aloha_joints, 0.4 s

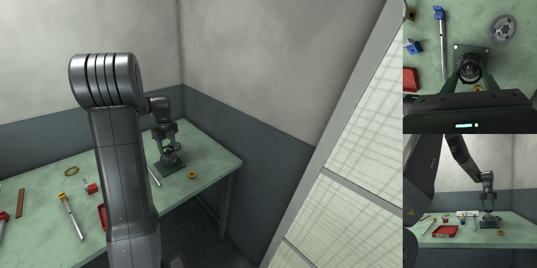R joints 21 35 77 0 68 -37, 524 -244 963, 0 0 -100, 29 -96 0, 57. Torso joints 409. Base. Camera -93 -48 1470, 70 -44 -56, -53 -85 0
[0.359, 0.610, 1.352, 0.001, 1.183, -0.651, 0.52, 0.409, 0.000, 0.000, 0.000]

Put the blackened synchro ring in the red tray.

[0.276, 0.461, 1.447, 0.001, 1.239, -0.568, 0.43, 0.409, 0.000, 0.000, 0.000]
